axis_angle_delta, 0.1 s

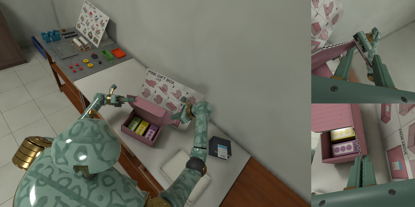R 622 -153 191, 0 59 -81, 100 -2 -1, 2. L 594 103 220, 29 -92 26, -65 1 76, 36. Base. Camera 9 -158 981, 63 13 -76, 39 -90 17

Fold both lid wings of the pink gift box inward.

right position: 0.0 0.0 0.0; rotation: 1.00 0.06 -0.01 0.5; gripper: 0.0
left position: 0.3 3.6 0.1; rotation: 0.78 -0.48 -0.40 7.1; gripper: 3.6
base: 0.0 0.0 0.0
